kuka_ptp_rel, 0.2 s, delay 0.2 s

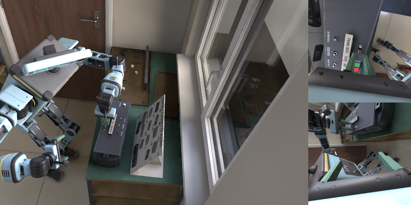R joints 107 89 -66 110 149 -80 -3, 394 -327 232, -5 85 -52, 37 -47 -80, 108. L joints 131 5 -88 86 -80 94 7, 477 -46 158, -1 1 -100, -96 -26 1, 23. Torso joints 337. Base. Camera 939 -901 1461, -15 65 -75, 92 36 13

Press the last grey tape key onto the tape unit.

L: PTP_REL {A1 -0.11, A2 0.12, A3 -0.08, A4 0.08, A5 -0.10, A6 -0.09, A7 -0.05}
L: GRIP(14.5)
